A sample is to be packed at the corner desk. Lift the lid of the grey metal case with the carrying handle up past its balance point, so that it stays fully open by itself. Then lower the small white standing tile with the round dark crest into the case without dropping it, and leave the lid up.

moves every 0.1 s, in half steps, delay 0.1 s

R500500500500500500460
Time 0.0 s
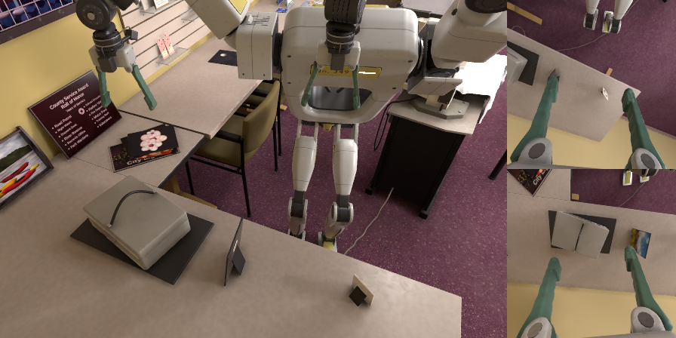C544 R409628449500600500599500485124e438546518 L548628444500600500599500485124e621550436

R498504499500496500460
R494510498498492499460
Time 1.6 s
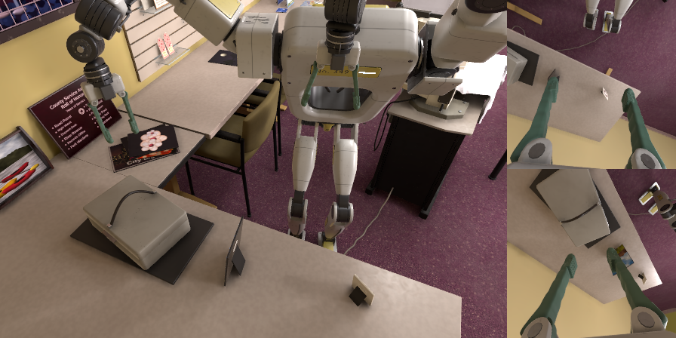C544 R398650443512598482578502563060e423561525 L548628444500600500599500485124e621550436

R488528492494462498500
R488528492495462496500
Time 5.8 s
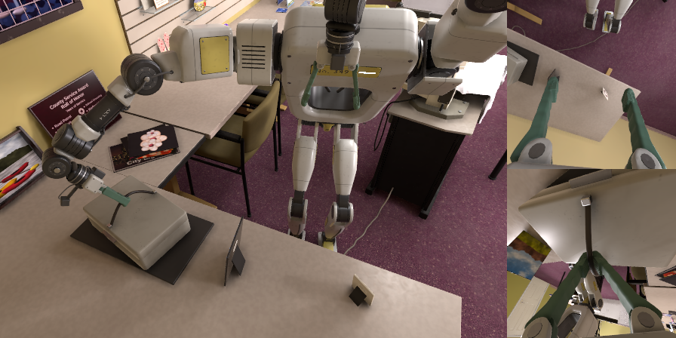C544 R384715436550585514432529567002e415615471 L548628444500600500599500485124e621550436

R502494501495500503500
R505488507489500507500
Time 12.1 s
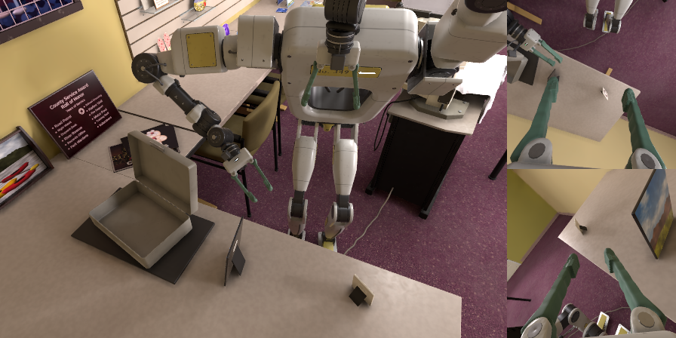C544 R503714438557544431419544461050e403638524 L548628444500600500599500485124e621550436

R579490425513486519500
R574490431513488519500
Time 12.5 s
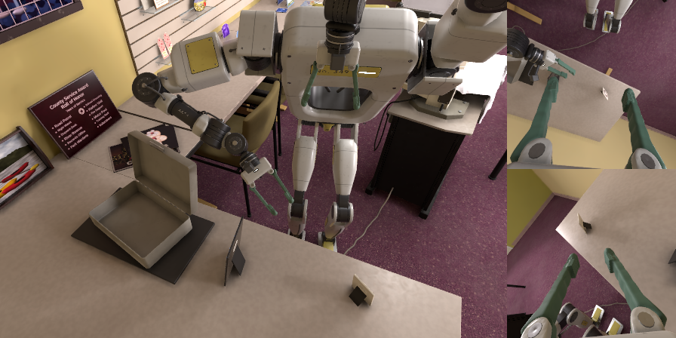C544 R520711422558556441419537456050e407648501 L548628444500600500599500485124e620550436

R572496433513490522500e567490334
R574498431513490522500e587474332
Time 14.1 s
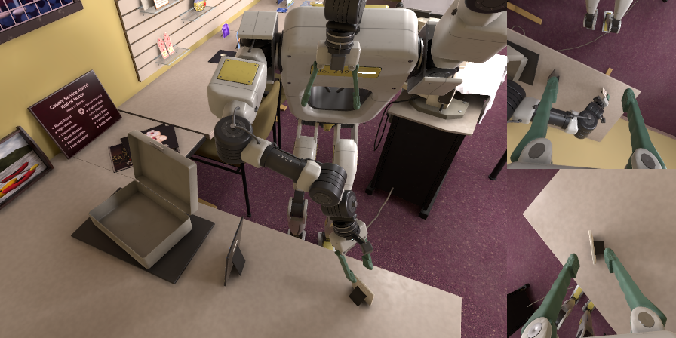C544 R572729375533590473417514446050e482642426 L548628444500600500599500485124e621550436

hold
hold
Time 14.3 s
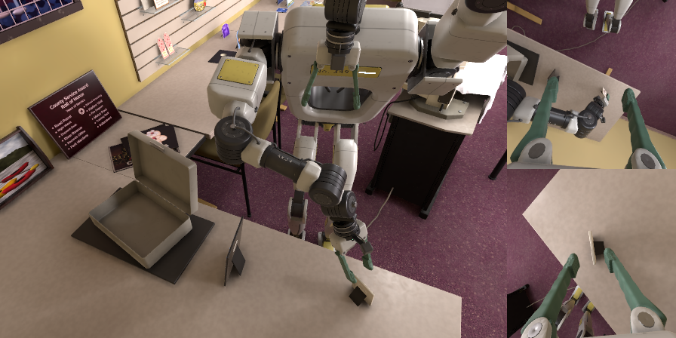C544 R572729375533590472417514446050e482642427 L548628444500600500599500485124e621550436

hold
R503514497500500500490
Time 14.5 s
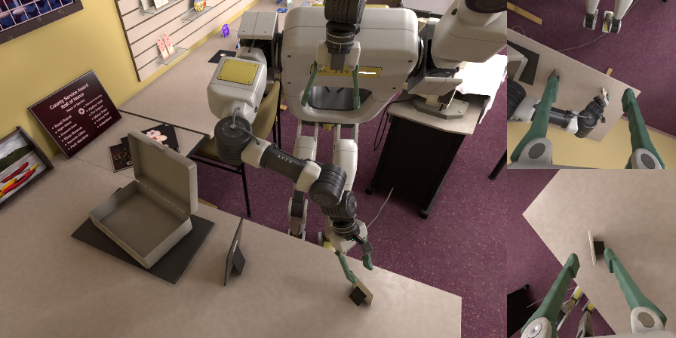C544 R572730375533590472417514446050e482642427 L548628444500600500599500485124e621550436

R507528495
R512544492
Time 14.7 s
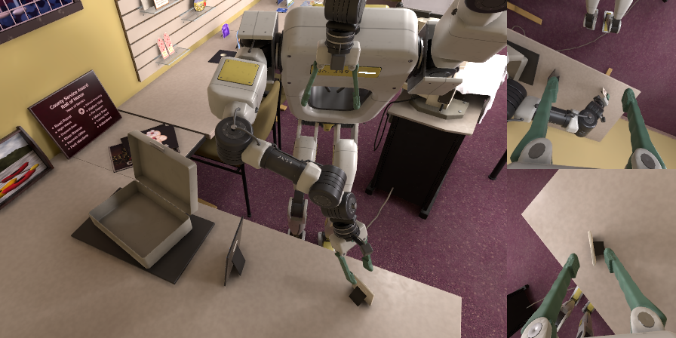C544 R573732374533590472417514446050e482643427 L548628444500600500599500485124e621550436

R515552489
R513550490
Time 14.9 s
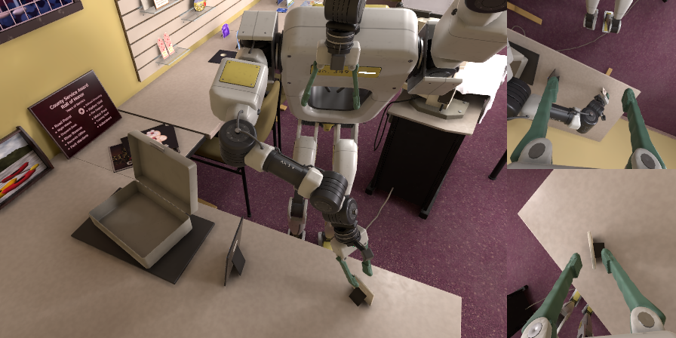C544 R574738373533590473417514446040e486647427 L548628444500600500599500485124e621550436

R509538492498500499460
R505522494
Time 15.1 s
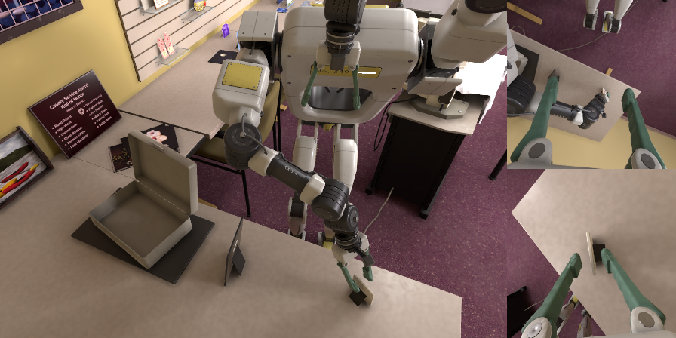C544 R576742372533590472417514446033e488649428 L548628444500600500599500485124e621550436

R501512498500500500500
hold
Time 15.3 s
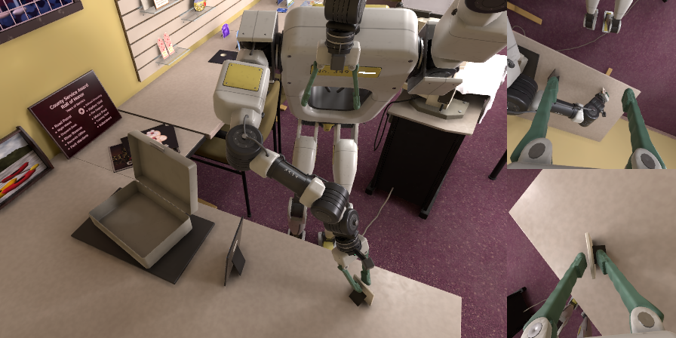C544 R576744372533590472417514446013e488650428 L548628444500600500599500485124e621550436

hold
R499486502
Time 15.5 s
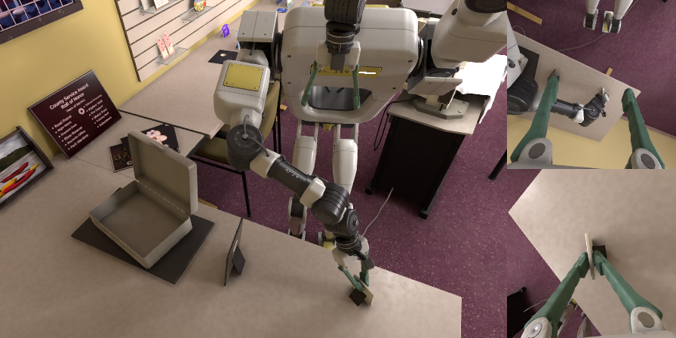C544 R576744372533590472417514446005e489650428 L548628444500600500599500485124e621550436

R494466500
R482442503
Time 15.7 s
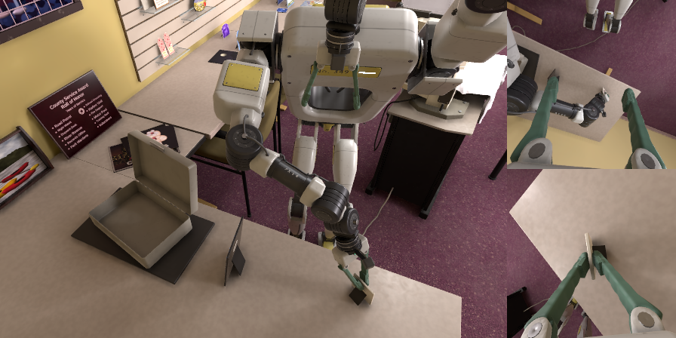C544 R575741372533590472417514446005e488649427 L548628444500600500599500485124e621550436

R470426511
R452418517500500500500
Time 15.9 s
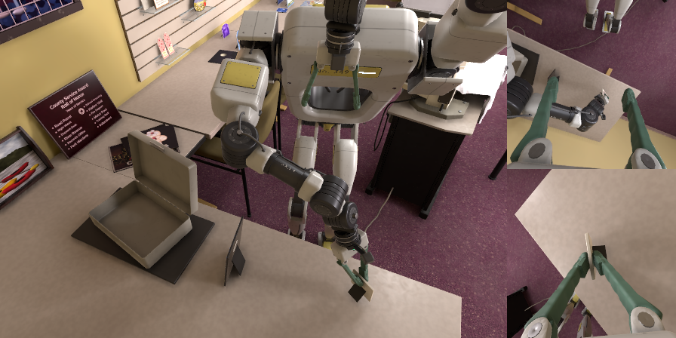C544 R573735373533590472417513446005e486647427 L548628444500600500599500485124e621550436

R436418519
R424422522500498500500e417450511
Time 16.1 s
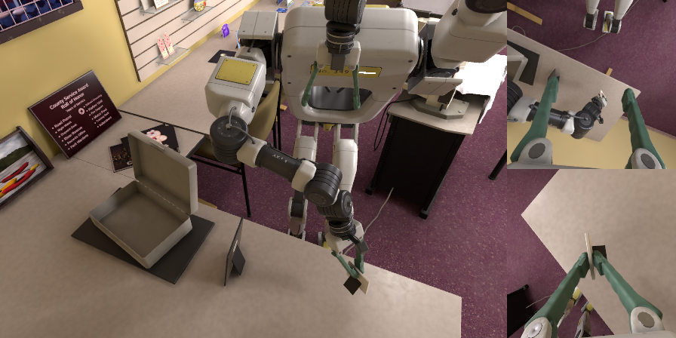C544 R568726374533590471417513446005e479642427 L548628444500600500599500485124e621550436

R420426524e414450519
R417432527e417456524
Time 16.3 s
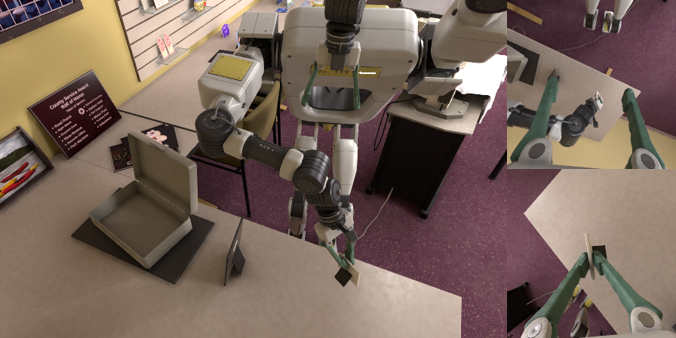C544 R560718377533590471417513445005e470637428 L548628444500600500599500485124e621550436

R414436527501500498500e416462531
R411440527e415466538
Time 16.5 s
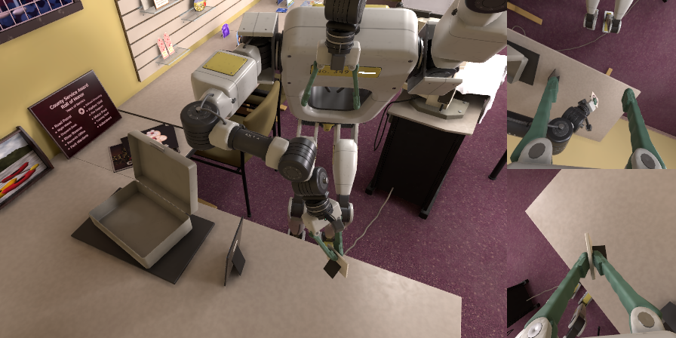C544 R548709381534590471417513445005e456631433 L548628444500600500599500485124e621550436

R409442527e416466544
R407446529501502498500e419468549
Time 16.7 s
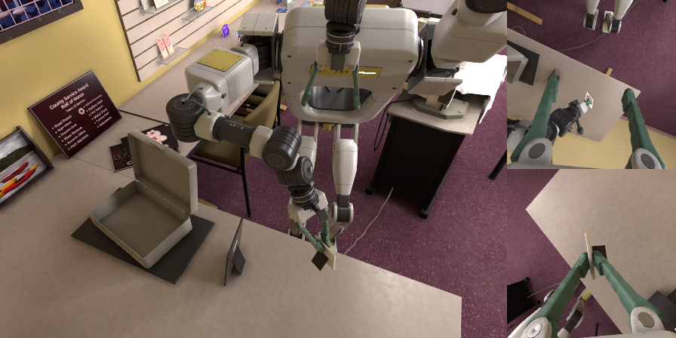C544 R539703383534589471417514445005e447627437 L548628444500600500599500485124e621550436

R407450529e418472556
R405450529501502498500e421472562
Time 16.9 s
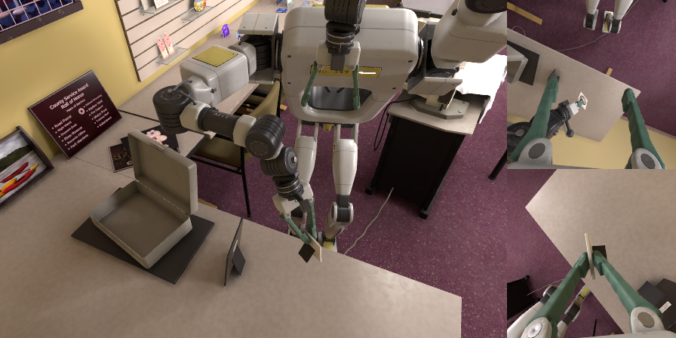C544 R531699386534589471417514446005e443626440 L548628444500600500599500485124e621550436

R403456531503502497500e426476566
R402460529503504497500
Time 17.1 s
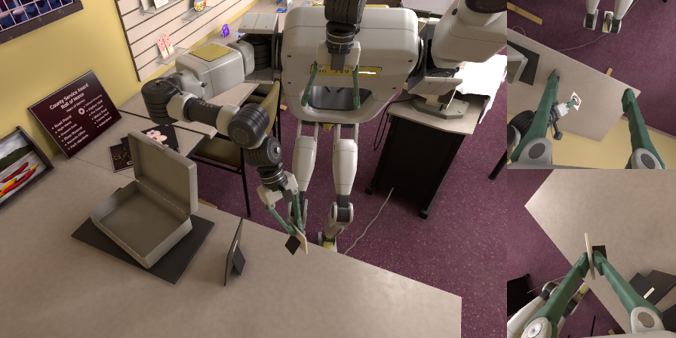C544 R519693390535589471417515447005e430621451 L548628444500600500599500485124e621550436

R400464531501504498500
R399468532503506500500
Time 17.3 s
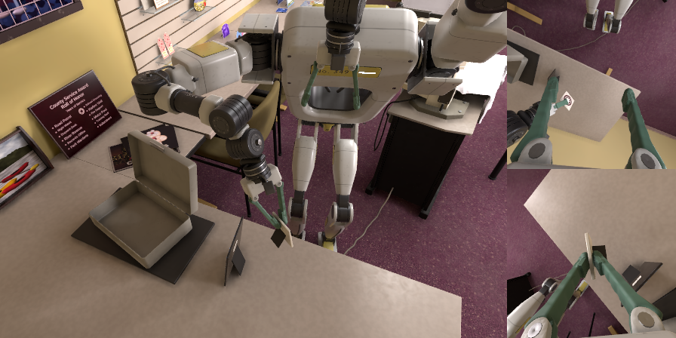C544 R511690392535589471416516448005e426621455 L548628444500600500599500485124e621550436

R399474535503506500500
R398482534501506498500
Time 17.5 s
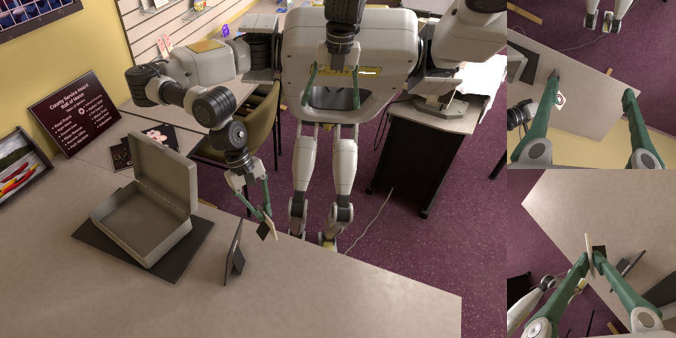C544 R500686396535589470415517450005e419619463 L548628444500600500599500485124e621550436

R398486534501504498500e451492592
R397494536503506500500
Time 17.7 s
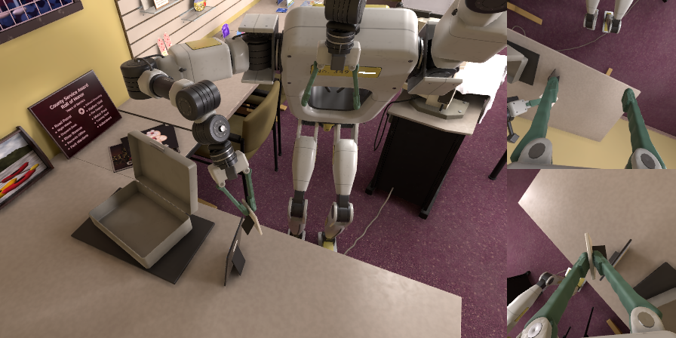C544 R486684401535589470414517452005e411619478 L548628444500600500599500485124e621550436

R397500536503506500500
R397508538502506501500
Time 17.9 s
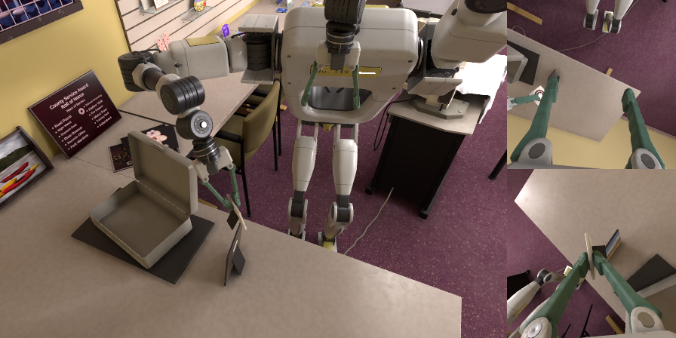C544 R478684404534589470413518454005e409618483 L548628444500600500599500485124e621550436

R397514538500506500500
R400520538500506500500
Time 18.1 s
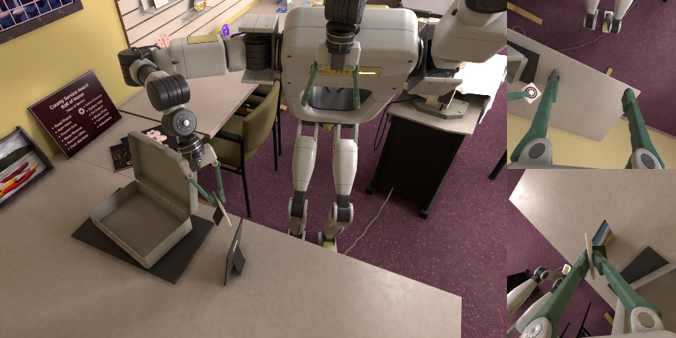C544 R466685408534589469412518456005e405619492 L548628444500600500599500485124e621550436

R400526538502504501500
R402532538502504501500
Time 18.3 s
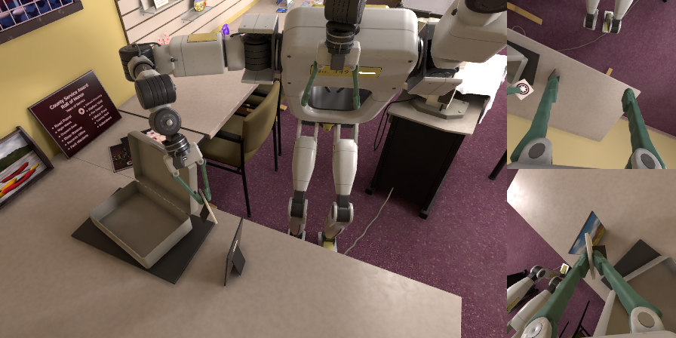C544 R453688413533589469411518458005e403621505 L548628444500600500599500485124e621550436

R405536538502504501500
R405542538500504503500
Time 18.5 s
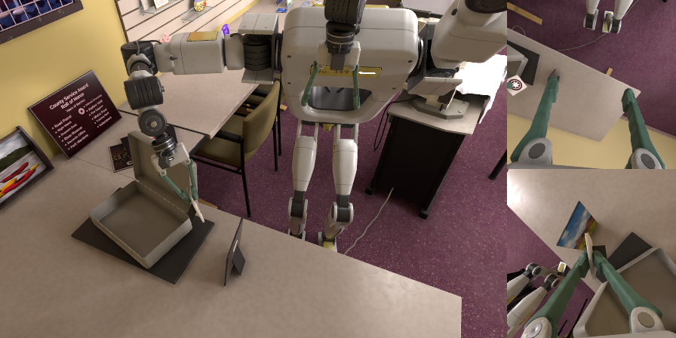C544 R445691416533589469411518459005e402621509 L548628444500600500599500485124e621550436

R408546537500504503500
R411550537
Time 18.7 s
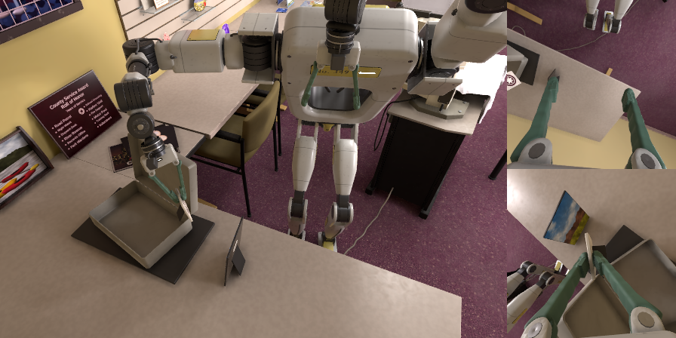C544 R435696420532589468410518460005e402622515 L548628444500600500599500485124e621550436

R412552536500502503500
R414558537500502503500
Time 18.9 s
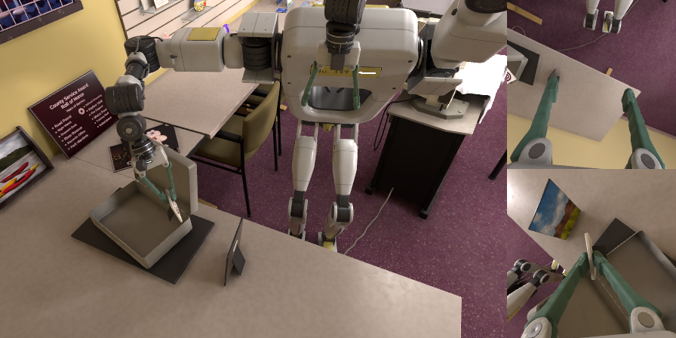C544 R423703425531590468410518461005e402622522 L548628444500600500599500485124e621550436

R415560535499504504500
R418564535
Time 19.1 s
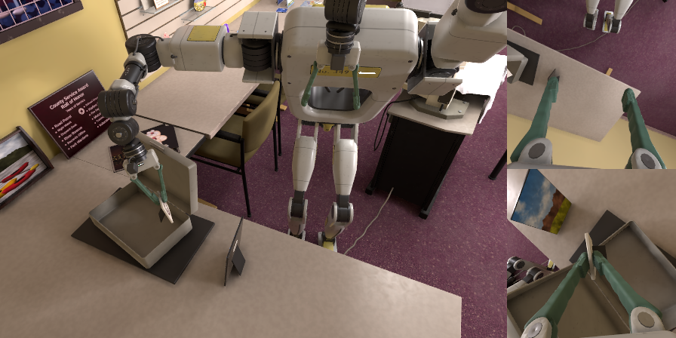C544 R416708428530590468409517461005e402623523 L548628444500600500599500485124e621550436

R421568535
R426572532499502504500
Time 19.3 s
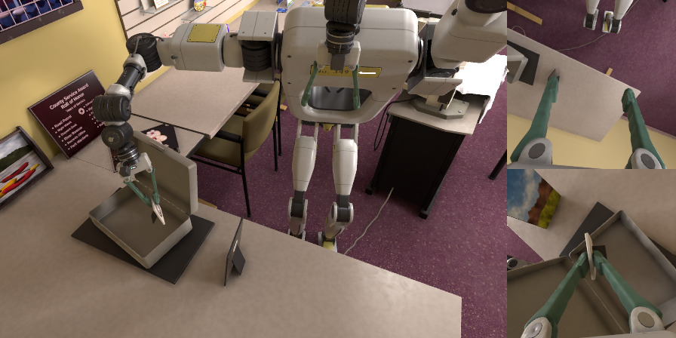C544 R408715432530590468409516462005e402623526 L548628444500600500599500485124e621550436

R434574528
R448566521
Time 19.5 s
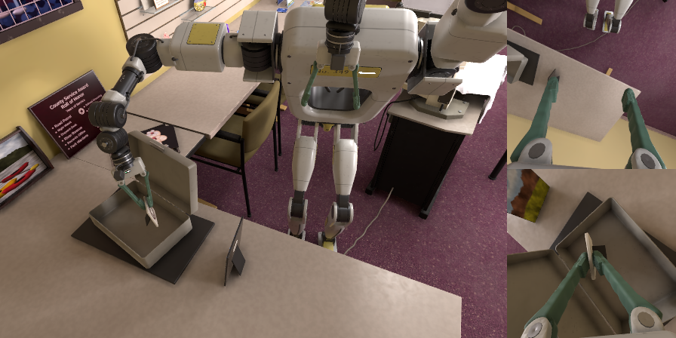C544 R398725436528590467409515462005e402625525 L548628444500600500599500485124e621550436

R463558516
R478546510
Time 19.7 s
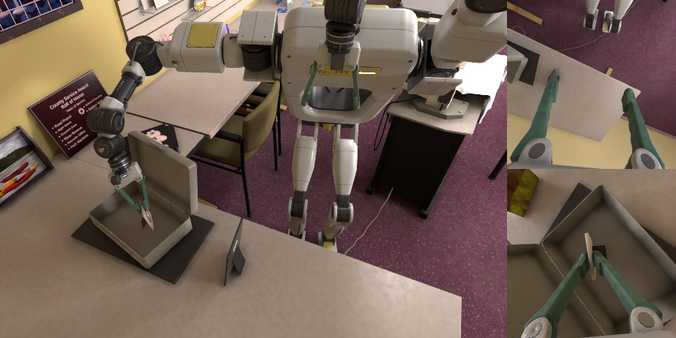C544 R395730437528590467409515462005e402625524 L548628444500600500599500485124e621550436

R490532505
R496516502499502502500
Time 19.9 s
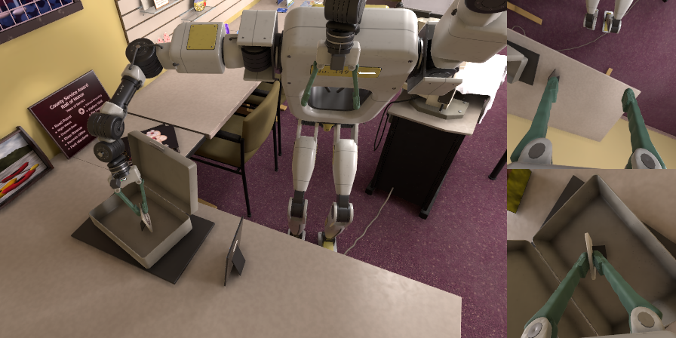C544 R393735438528590467409515462005e402627522 L548628444500600500599500485124e621550436

hold
hold
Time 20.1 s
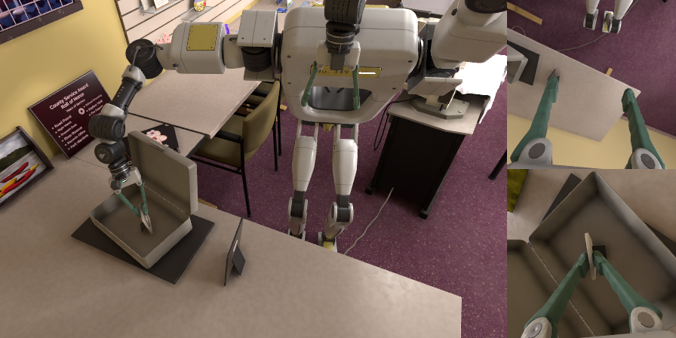C544 R392736438527590466408514463005e402627522 L548628444500600500599500485124e621550436

hold
R500500500
R500504500
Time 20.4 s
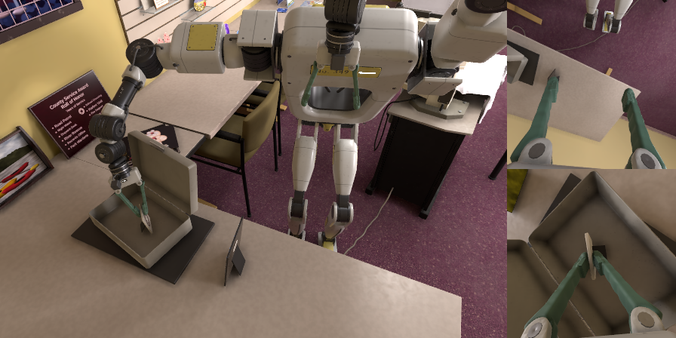C544 R392736438527590466408514463005e402627522 L548628444500600500599500485124e621550436

R500508500
R500510500
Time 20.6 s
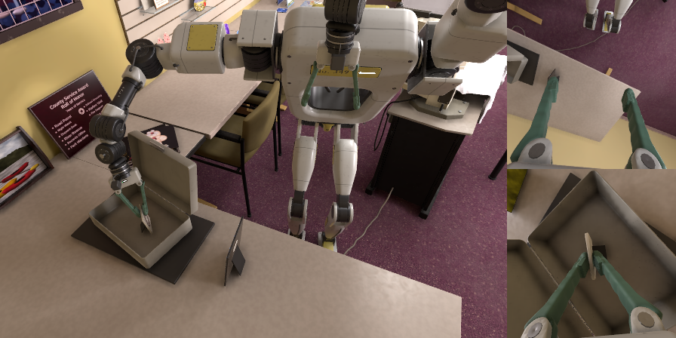C544 R392737438527590466408514463005e402627522 L548628444500600500599500485124e621550436

R500510500
R500508500
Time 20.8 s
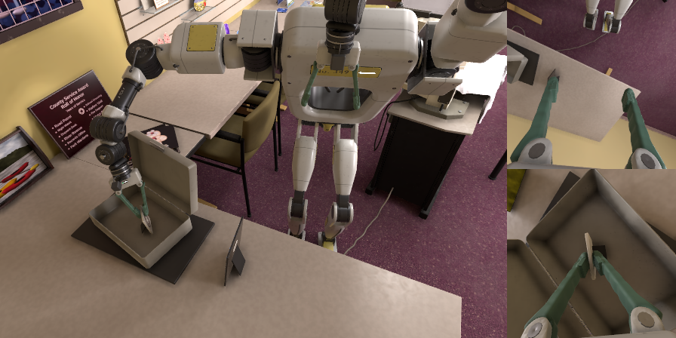C544 R392738438527590466408514463005e402628522 L548628444500600500599500485124e621550436

R501506498
R501506498
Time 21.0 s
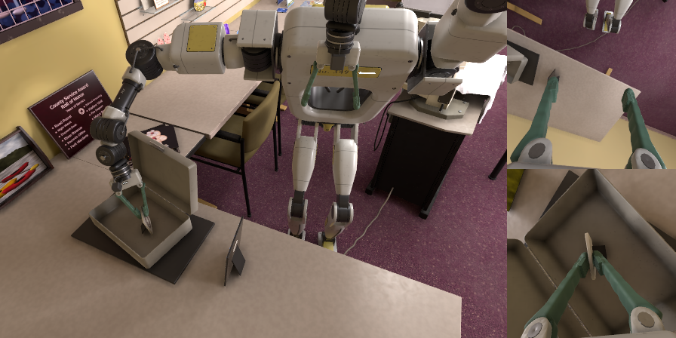C544 R392738438527590466408514463005e402628521 L548628444500600500599500485124e621550436

R502506501
R500500500
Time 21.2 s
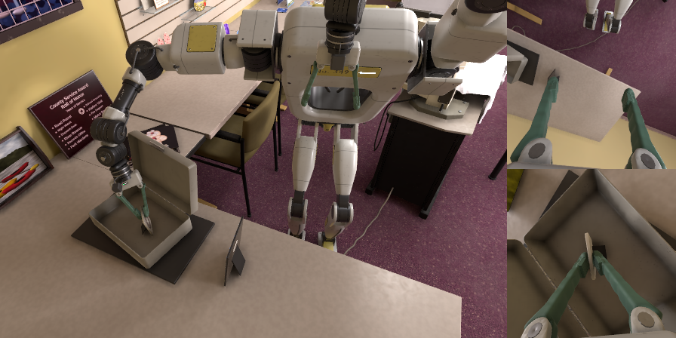C544 R392739438527590466408514463005e402628521 L548628444500600500599500485124e621550436

hold
R500500500
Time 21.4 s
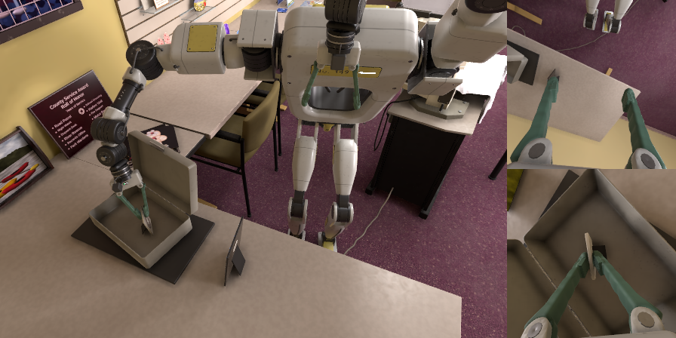C544 R393739438527590466408514463005e402628521 L548628444500600500599500485124e621550436

hold
hold
hold
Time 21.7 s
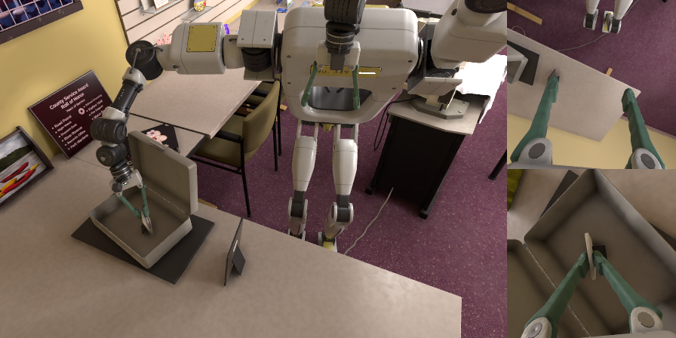C544 R393739438527590466408514463005e402628521 L548628444500600500599500485124e621550436

R500500500500500500529
hold
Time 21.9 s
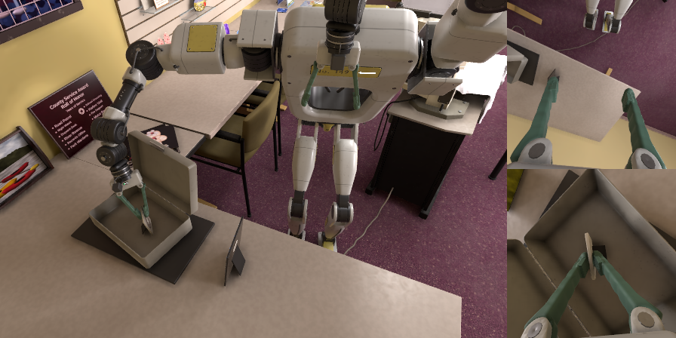C544 R393739438527590466408514463005e402628521 L548628444500600500599500485124e621550436

hold
hold
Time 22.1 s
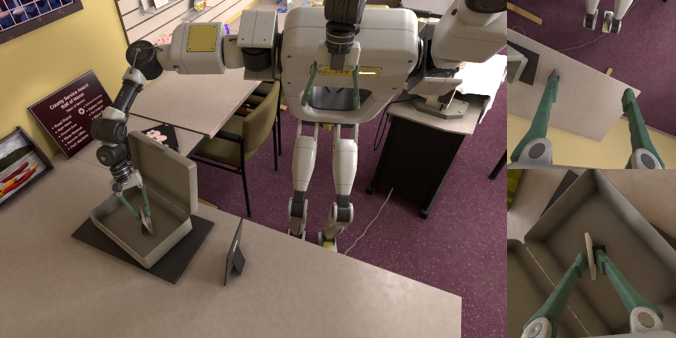C544 R393739438527590466408514463031e402628521 L548628444500600500599500485124e621550436

hold
hold
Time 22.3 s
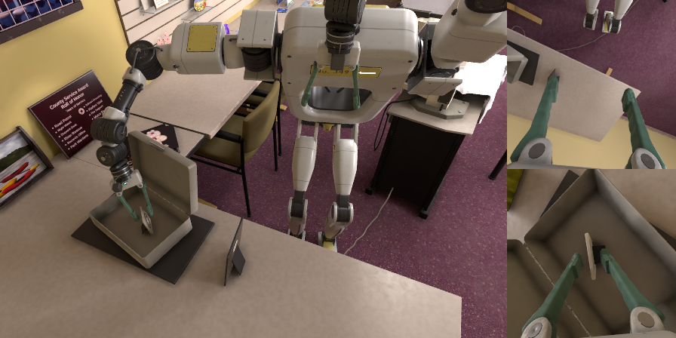C544 R393739438527590466408514463035e402628521 L548628444500600500599500485124e621550436

R500498500500500500505
R497488503
R495472506
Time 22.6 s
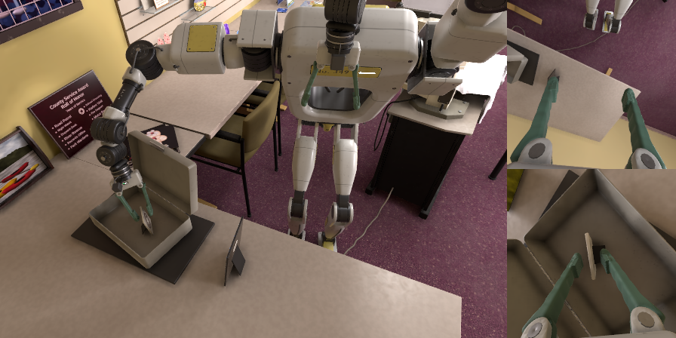C544 R392738438527590466408514463036e402628522 L548628444500600500599500485124e621550436

R490452512
R486434517
